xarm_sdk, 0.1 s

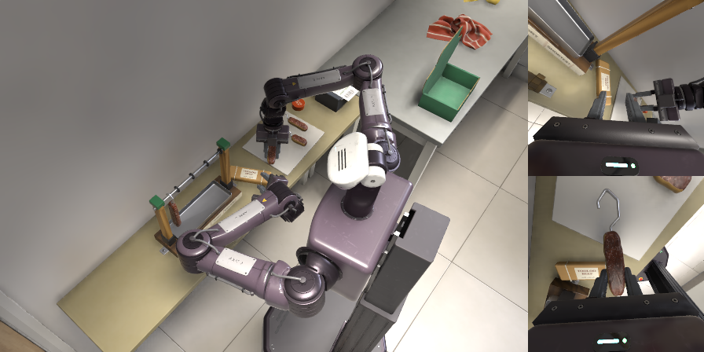R 437 -271 891, -10 17 -98, -89 -45 2, 29. L 392 -130 933, 73 -48 -49, 9 -64 76, 35. Base. Camera -26 623 2230, 27 -49 -83, -86 -51 2
right.set_servo_cartesian([437.1, -270.9, 890.5, 179.1, 11.6, -63.6])
right.set_gripper_position(225)
left.set_servo_cartesian([392.4, -129.8, 932.9, 122.5, -25.0, 41.8])
left.set_gripper_position(270)
base.move(0.0, 0.0, 0.0)

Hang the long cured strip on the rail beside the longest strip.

right.set_servo_cartesian([435.4, -263.9, 897.5, 177.1, 13.3, -72.6])
right.set_gripper_position(204)
left.set_servo_cartesian([366.7, -160.9, 942.3, 118.9, -16.9, 44.1])
base.move(-0.1, -0.1, 0.0)
